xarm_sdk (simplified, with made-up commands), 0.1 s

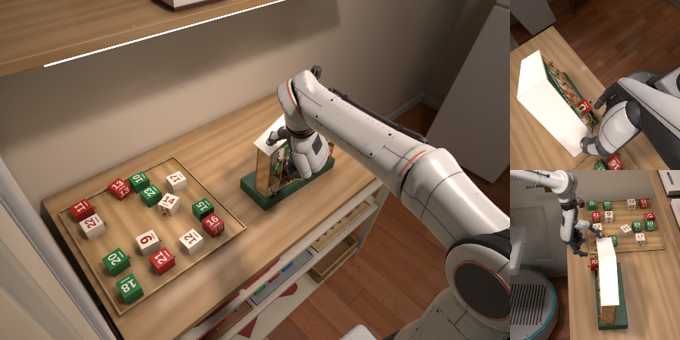R 578 -146 239, 69 2 -72, -61 -52 -60, 52, tips 21 16 176, 22 117 178, 9 62 105, -14 57 94, -30 56 85. Base. Camera 89 345 852, 55 -44 -71, -58 -81 6
arm.set_servo_cartesian([578.4, -146.5, 238.9, -140.5, -20.4, -65.5])
arm.set_gripper_position(323)
arm.move_thumb(20.9, 16.1, 176.3)
arm.move_index(21.5, 116.7, 178.0)
arm.move_middle(8.5, 61.6, 105.2)
arm.move_ring(-13.8, 56.9, 93.5)
arm.move_little(-30.3, 55.7, 84.9)
base.move(0.0, 0.0, 0.0)

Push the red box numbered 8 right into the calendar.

arm.set_servo_cartesian([580.6, -148.7, 234.6, -140.5, -21.0, -65.0])
arm.set_gripper_position(320)
arm.move_thumb(21.1, 16.0, 176.2)
arm.move_index(21.5, 116.9, 178.0)
arm.move_middle(8.4, 61.5, 105.2)
arm.move_ring(-13.9, 56.9, 93.1)
arm.move_little(-30.0, 55.7, 84.9)
